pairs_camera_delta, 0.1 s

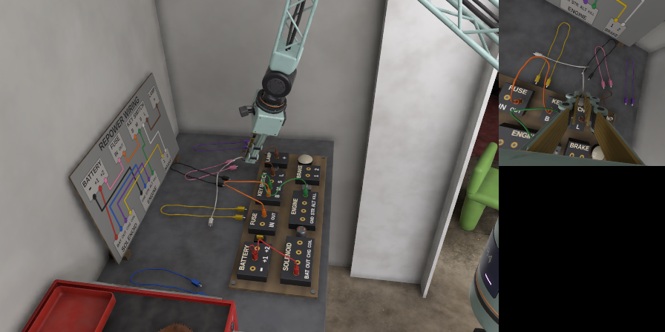R 6 -37 1468, -23 62 75, -3 -77 63, 13. Base. Camera 1027, -6 -79 -61

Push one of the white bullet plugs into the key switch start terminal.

position x=+30 y=+2 z=-3 rotation rx=-0.5 ry=-6.6 rz=+7.0 grip=-13 | base forward=+0 left=+0 turn_left=+0.0
